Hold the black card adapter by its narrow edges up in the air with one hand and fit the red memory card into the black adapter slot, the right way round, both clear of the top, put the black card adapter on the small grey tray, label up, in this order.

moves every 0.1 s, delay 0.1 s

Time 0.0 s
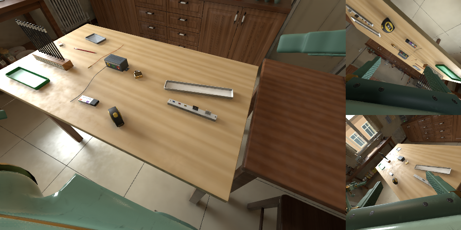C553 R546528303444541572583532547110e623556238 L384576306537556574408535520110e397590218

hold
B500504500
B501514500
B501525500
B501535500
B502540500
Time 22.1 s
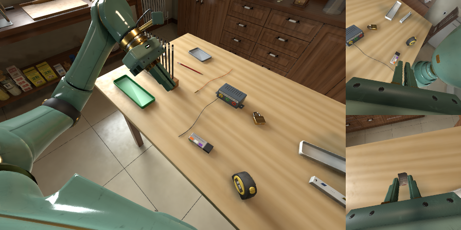C554 R656598321536584541576499434023e627552229 L498571326563566459460483410007e420581311

R501499498 B504511508
hold
B503503503
B506506506
B508510509
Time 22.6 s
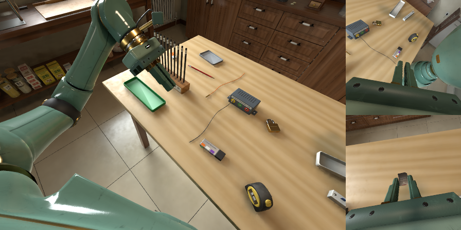C553 R656598322536584541576500435023e627552227 L498571326563566460460483410007e421581311

B510513512
B513515514
B515518516
B517521519
B520523522
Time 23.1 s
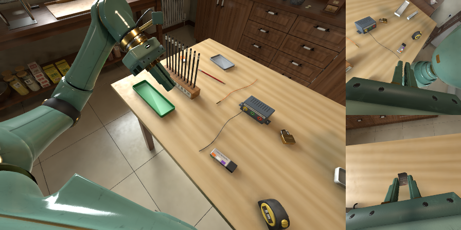C553 R656598321536584541576500435023e627552227 L498571326563566460460483410007e421581311

B521525523
B522527524
B523529526
B524530527
B524530527
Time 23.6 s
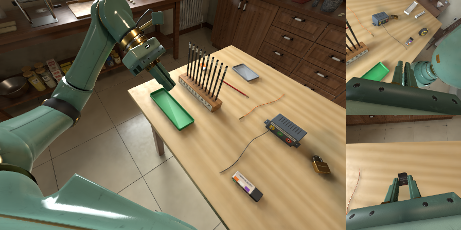C553 R656598322536584541576500435023e627552227 L498571326563566460460483410007e421581311

B525531528
B525531528
B524530528
B524529527
B523528525
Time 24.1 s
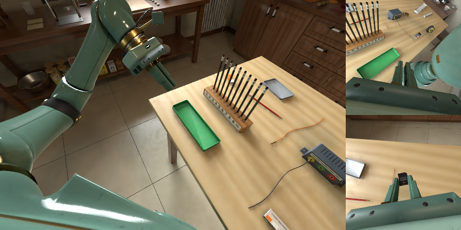C553 R656598321536584541576500435023e628552227 L498571326563566459460483410007e422581310

B521527524
B520525523
B519523521
B517521519
B515517516
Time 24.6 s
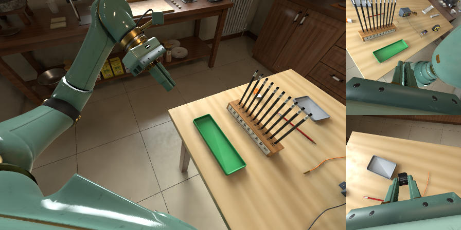C553 R656598321536584541576500434023e628552227 L498571326563566459460483410007e422581311

B513515514
B510512511
B508509508
B505506505
B502503503
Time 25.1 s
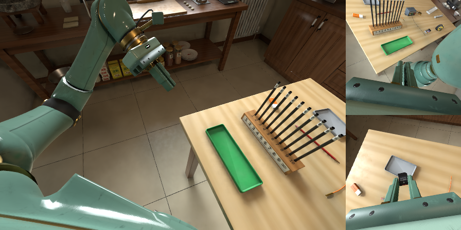C553 R656598321536584541576500434023e628552227 L498571326563566459460483410007e422581310

hold
hold
hold
hold
hold
R503503502
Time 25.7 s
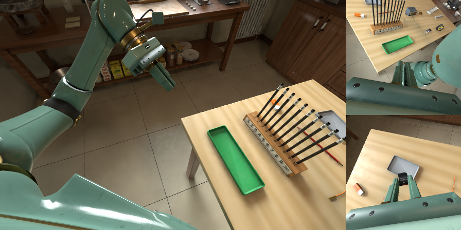C553 R656598321536584541576500435023e628552227 L498571326563566459460483410007e422581310

R506509506
R511517511
R515523515501501500500
R516528516
R514530514
